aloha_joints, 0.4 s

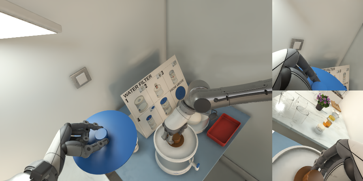R joints 52 54 -68 95 97 -47 -47, 616 -192 207, 2 -1 -100, 8 100 0, 30, tips 15 26 134, 27 73 136, 7 72 135, -11 45 60. L joints 53 58 -48 101 -97 35 -120, 638 61 492, -7 -81 -59, -100 8 0, 14, tips 15 -29 133, 16 -72 135, 7 -49 68, -11 -46 60. Torso joints 873. Base. Camera 379 53 889, 61 -28 -74, -55 -83 -14
[0.932, 1.015, -0.830, 1.756, -1.690, 0.607, -2.103, 0.14, 0.015, -0.029, 0.133, 0.016, -0.072, 0.135, 0.007, -0.049, 0.068, -0.011, -0.046, 0.060, 0.911, 0.942, -1.187, 1.661, 1.696, -0.823, -0.825, 0.29, 0.015, 0.026, 0.134, 0.027, 0.073, 0.136, 0.007, 0.072, 0.135, -0.011, 0.045, 0.060, 0.873, 0.000, 0.000, 0.000]

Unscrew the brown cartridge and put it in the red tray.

[0.934, 1.014, -0.830, 1.756, -1.690, 0.608, -2.101, 0.01, 0.020, -0.066, 0.118, 0.022, -0.038, 0.120, 0.007, -0.048, 0.068, -0.011, -0.046, 0.060, 1.033, 0.711, -1.154, 1.270, 1.919, -1.447, -1.731, 0.15, 0.018, 0.061, 0.121, 0.023, 0.051, 0.128, 0.006, 0.053, 0.127, -0.011, 0.047, 0.060, 0.873, 0.000, 0.000, 0.000]
